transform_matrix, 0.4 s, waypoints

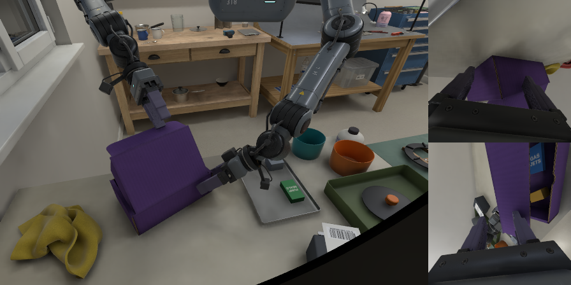R 552 -234 220, 55 53 -64, -46 -45 -76, 50. L 594 -111 48, 5 -79 -61, 91 -22 35, 94. Camera 1052 -50 533, -79 -8 -60, -9 100 -1
right matrix: 0.693 -0.463 0.553 0.552 -0.721 -0.449 0.528 -0.234 0.004 -0.765 -0.644 0.220; gripper: 0.050
left matrix: 0.412 0.910 0.048 0.594 0.571 -0.217 -0.792 -0.111 -0.710 0.353 -0.609 0.048; gripper: 0.094

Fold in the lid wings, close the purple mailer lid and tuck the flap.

right matrix: 0.693 -0.463 0.553 0.552 -0.721 -0.448 0.528 -0.234 0.004 -0.765 -0.644 0.220; gripper: 0.051
left matrix: 0.412 0.910 0.051 0.589 0.574 -0.215 -0.790 -0.116 -0.708 0.355 -0.611 0.048
